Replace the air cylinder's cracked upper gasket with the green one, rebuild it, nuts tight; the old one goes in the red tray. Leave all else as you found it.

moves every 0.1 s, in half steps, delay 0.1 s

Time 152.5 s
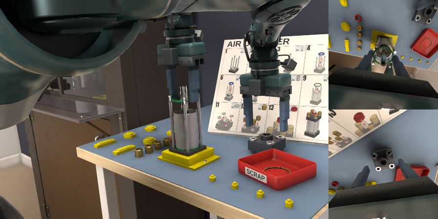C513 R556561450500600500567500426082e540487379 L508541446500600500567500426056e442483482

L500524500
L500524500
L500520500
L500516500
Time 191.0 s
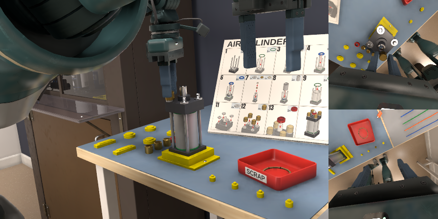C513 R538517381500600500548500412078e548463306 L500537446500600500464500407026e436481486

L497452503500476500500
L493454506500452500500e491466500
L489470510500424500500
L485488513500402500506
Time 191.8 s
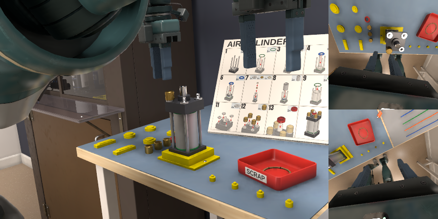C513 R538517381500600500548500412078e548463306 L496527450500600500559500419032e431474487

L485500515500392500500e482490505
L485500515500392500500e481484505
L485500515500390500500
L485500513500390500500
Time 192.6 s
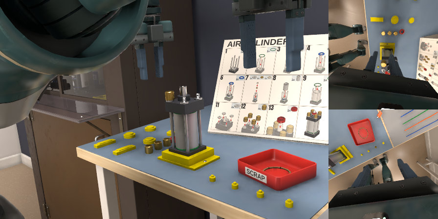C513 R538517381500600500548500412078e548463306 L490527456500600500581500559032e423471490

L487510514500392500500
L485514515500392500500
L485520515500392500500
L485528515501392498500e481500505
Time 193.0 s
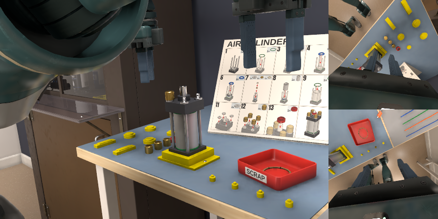C513 R538517381500600500548500412078e548463306 L487530459500600500516500599032e419470491

L485544515500392500500
L487560514500398500500
L489588510500422500500
L493608506501448498500
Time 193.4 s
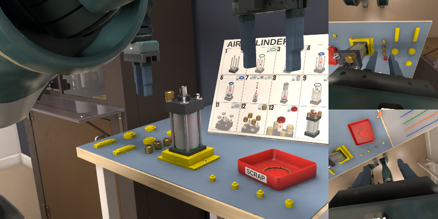C513 R538517381500600500548500412078e548463306 L484540462500600500445500584032e416472492

L497612503500474500500
L499602502e518542499
L500578500
L500550500
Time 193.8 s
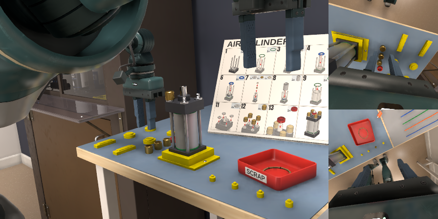C513 R538517381500600500548500412078e548462306 L484562463499600500432500574032e418482492

L500524500
hold
L500500500
hold
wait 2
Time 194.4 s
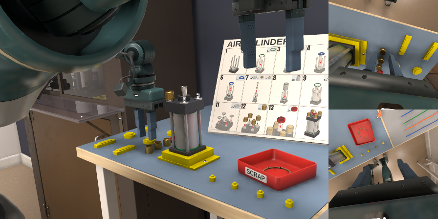C513 R538517381500600500548500412078e548462306 L484567463500600500432500574032e419485492

hold
L500510500
L501520498
L499530497
L499532497
L500528500
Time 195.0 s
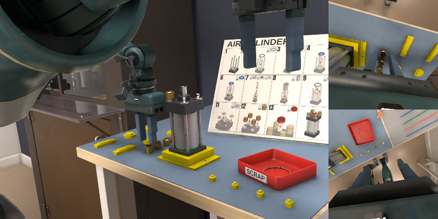C513 R538517381500600500548500412078e548462306 L484570462500600500433500574032e420487492

L500522500
L500512500
hold
hold
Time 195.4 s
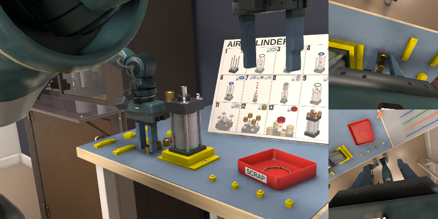C513 R538517381500600500548500412078e548462306 L484575462500600500432500574032e421490492

L500500500500500500494
hold
L500500500500500500494
hold
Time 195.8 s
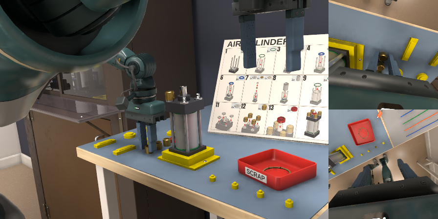C513 R538517381500600500548500412078e548462306 L484575462500600500432500574026e421490492

L500500500500500500494
hold
hold
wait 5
L500484500
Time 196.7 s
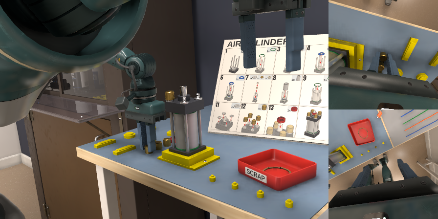C513 R538517381500600500548500412078e548462306 L484575462500600500432500574021e421490492

L501464498
L501432498
L500408500
L500388500e484444502
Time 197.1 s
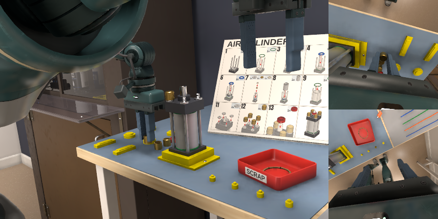C513 R538517381500600500548500412078e548462306 L484565462500600500432500574021e420486492

L501380498500498500500e486436498
L509376495500490500500
L520380489500476500500
L543398477500448500500
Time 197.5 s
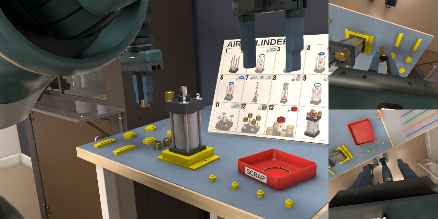C513 R538517381500600500548500412078e548463306 L485540461500600500429500570021e416474492

L565418467500420500500
L579446458500400500500
L585470456500392500500e586468457
L587490455498390499500e586476453
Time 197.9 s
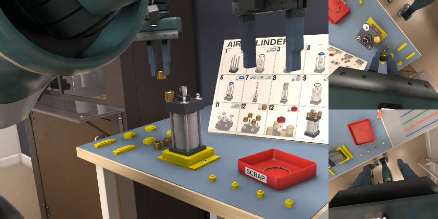C513 R538517381500600500548500412078e548463306 L498525454500600500402500519021e428465487

L586500457499394497500
L572520464501410498500
L553538473501430498500
L529544484500460500500
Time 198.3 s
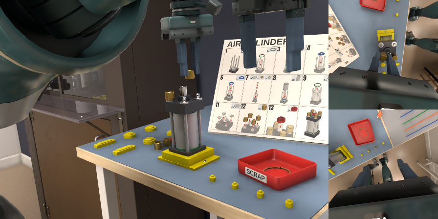C513 R538517381500600500548500412078e548463306 L514527446500600500413500451021e444462477

L511538496
L500522500
hold
hold
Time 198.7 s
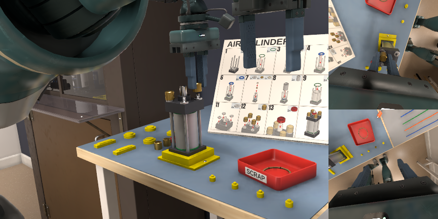C513 R538517381500600500548500412078e548463306 L517534445500600500419500442021e449465475

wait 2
L501504503500502500500
L501508503500506500500
L501510503500520500500
L500510500500534500500
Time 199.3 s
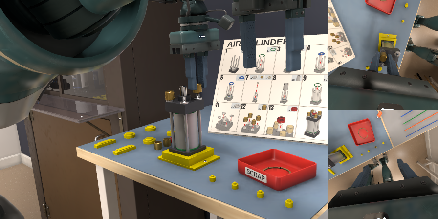C513 R538517381500600500548500412078e548463306 L517534445500600500418500443021e449466475

L500510500500538500500
L500510500500534500500
L500506500500522500500
hold
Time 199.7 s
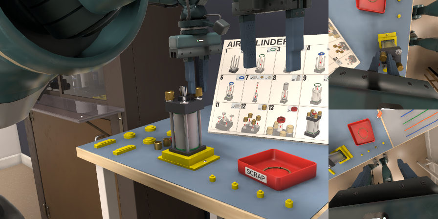C513 R538517381500600500548500412078e548463306 L517537445500600500406500465021e449468475

hold
L500502500500544500500
L499502502500590500500
L499502502500612500500
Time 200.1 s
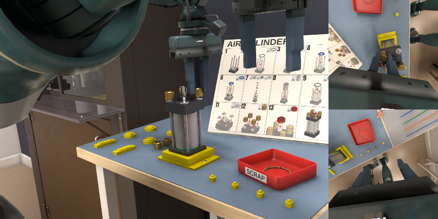C513 R538517381500600500548500412078e548463306 L517537445500600500402500479021e449469475

L500502500500612500500
L500502500500614500500
L500502500500614500500
L500502500500614500500
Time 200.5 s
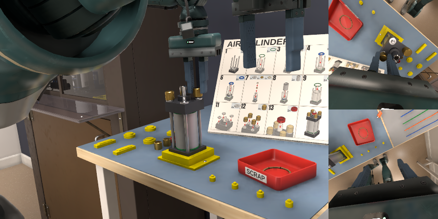C513 R538517381500600500548500412078e548463306 L517537445500600500417500556021e449471477

L502502501499614502500
L503502499499614502500
L503502499500612500500
L503502499500614500500e500502500
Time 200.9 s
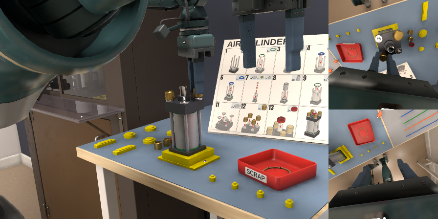C513 R538517381500600500548500412078e548463306 L516537445499600500483500599021e449474477

L503502499498614499500
L501502498498614499500
L501502498500614500500
L502502496499614502500
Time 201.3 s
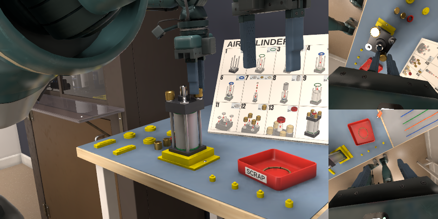C513 R538517381500600500548500412078e548463306 L517537446500600500560500580021e448475477

L502502496499614502500
L502502496499614502500
L500502496499614502500
L500502496499614502500
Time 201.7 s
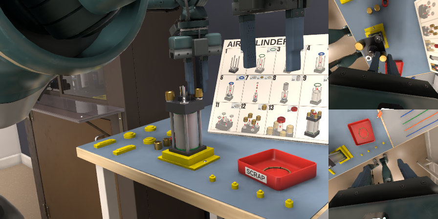C513 R538517381500600500548500412078e548463306 L517537446500600501599500512021e449477478

L500502496497614501500
L498502495497614501500
L498502495499614502500
L497502497499614502500
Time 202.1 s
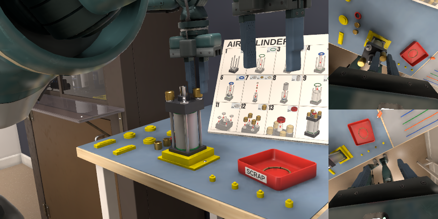C513 R538517381500600500548500412078e548463306 L517537446501600500577500436021e449479478

L497502497499614502500
L497502497499614502500e500498500
L496502498501606503510
L496502498501570503506
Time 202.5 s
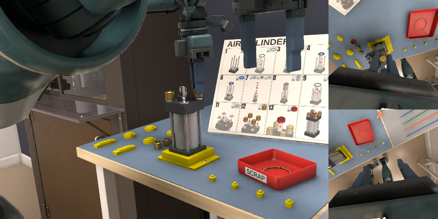C513 R538517381500600500548500412078e548462306 L517537445501600500507500400021e448479478

hold
hold
L500500500500492500500
L500500500500454500500
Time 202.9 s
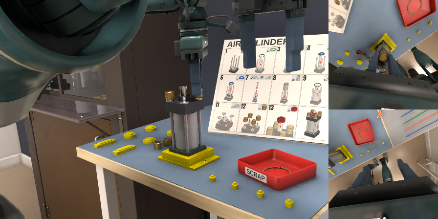C513 R538517381500600500548500412078e548462306 L517537445500600500476500403027e449479478

L500498500500412500500
L502498501500390500500
L502500501500384500500
L500500500501384498500
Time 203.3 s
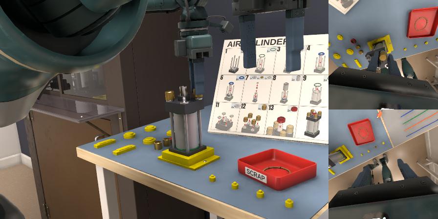C513 R538517381500600500548500412078e548462306 L517537445500600500527500404027e449479478

L500500500501384498500
L500500500500384500500
L500500500500384500500e498488499
L500500500501384498500
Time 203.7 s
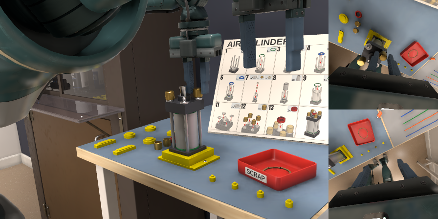C513 R538517381500600500548500412078e548462306 L517537445500600500589500455027e449478478

L500498500501384498500
L500500500500384500500
L500500500500384500500
L500500500501384498500
